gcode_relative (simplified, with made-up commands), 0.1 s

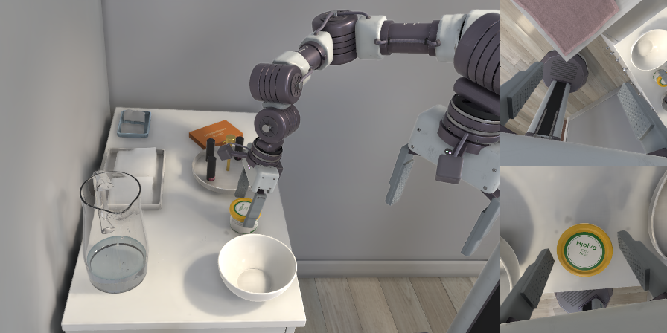R 442 -496 55, 17 -9 -98, -50 -86 0, 88. L 504 -102 364, 0 0 -100, 0 -100 0, 104. Camera 1019 55 771, -58 -55 -60, -74 66 10

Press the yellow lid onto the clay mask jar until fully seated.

T1 G91 G1 X-0.1 Y-0.6 Z8.8
